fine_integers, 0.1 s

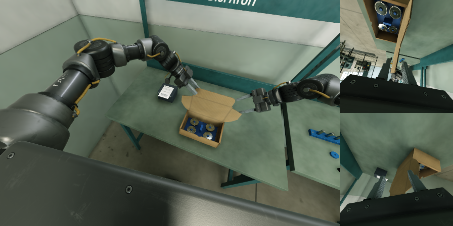R 613 -263 193, 11 63 -76, -86 -32 -39, 61. L 607 -9 261, -14 -76 -64, 98 -17 -1, 30. Base. Camera 120 17 728, 55 13 -82, 23 -97 0
61328,-26345,19334,-21099,12822,3256,6087,60675,-883,26056,18681,15706,-8787,3031,0,0,0

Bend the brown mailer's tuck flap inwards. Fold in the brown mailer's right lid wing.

60940,-26357,19408,-21091,12816,3275,6087,60426,-1986,25133,18680,15563,-8615,31,5,0,2
